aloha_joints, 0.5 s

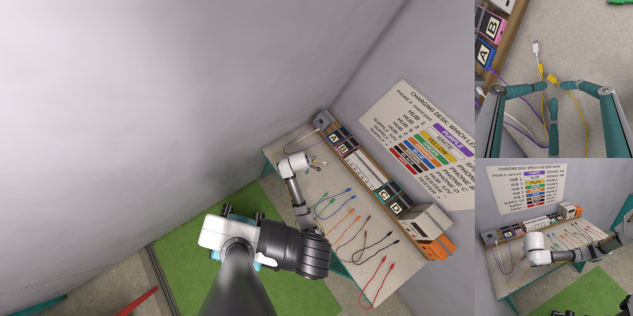R joints 7 22 -28 119 -8 -106 -108, 494 -301 68, 35 -37 -86, -60 62 -51, 28, tips 0 -21 200, 18 10 199, -18 10 199. Torso joints 488. Base. Camera 29 7 1142, 35 9 -93, 24 -97 0
[0.116, 0.381, -0.481, 2.081, -0.135, -1.858, -1.886, 0.16, 0.000, -0.021, 0.200, 0.018, 0.010, 0.199, -0.018, 0.010, 0.199, 0.488, 0.000, 0.000, 0.000]

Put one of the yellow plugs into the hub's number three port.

[0.111, 0.406, -0.464, 1.914, -0.111, -1.676, -1.852, 0.16, 0.000, -0.020, 0.200, 0.017, 0.010, 0.199, -0.018, 0.010, 0.199, 0.488, 0.000, 0.000, 0.000]
